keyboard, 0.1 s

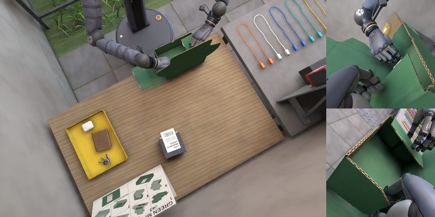R 5 1156 421, 14 97 -17, 89 -5 45, 0, tips 19 41 123, 22 54 125, 5 51 124, -12 49 120, -27 50 109. L 188 1087 524, -3 87 -50, 79 33 52, 56, tips 15 -11 124, 20 -82 125, 4 -83 125, -13 -79 122, -28 -80 109. Base. Camera 1174, 0 99 15, 100 0 0

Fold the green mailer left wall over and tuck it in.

L> d1 f3 s1 e1 l2 thumb 1 2 0
